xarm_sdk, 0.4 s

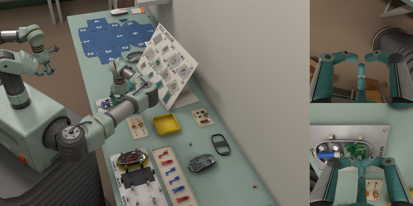R 520 2 27, 0 1 -100, 41 -91 -1, 0, tips 0 -4 132, 6 4 132, -5 4 132. L 372 383 133, 0 0 -100, 28 -96 0, 18, tips 0 17 133, 14 -9 133, -15 -9 132. Base. Camera -339 -817 1175, 59 41 -70, 59 -81 1
right.set_servo_cartesian([519.8, 1.8, 26.8, -179.4, -0.6, 24.1])
right.set_gripper_position(0)
right.move_thumb(0.0, -4.5, 131.8)
right.move_index(5.6, 3.9, 132.2)
right.move_middle(-4.8, 4.1, 131.9)
left.set_servo_cartesian([372.1, 382.5, 132.7, 179.9, -0.2, 16.2])
left.set_gripper_position(107)
left.move_thumb(0.0, 17.1, 132.5)
left.move_index(14.5, -8.5, 132.9)
left.move_middle(-14.8, -8.5, 132.4)
base.move(0.0, 0.0, 0.0)

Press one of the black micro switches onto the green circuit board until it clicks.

right.set_servo_cartesian([520.1, 2.1, 28.2, -179.7, -0.3, 24.0])
right.set_gripper_position(186)
right.move_thumb(0.0, 18.4, 108.9)
right.move_index(-23.4, -13.2, 95.2)
right.move_middle(23.2, -13.0, 96.0)
left.set_servo_cartesian([372.0, 382.7, 132.7, 179.9, -0.2, 16.3])
left.set_gripper_position(110)
left.move_thumb(0.0, 16.9, 132.7)
left.move_index(15.1, -8.7, 132.8)
left.move_middle(-15.0, -8.6, 132.6)
base.move(0.0, -0.1, 0.0)
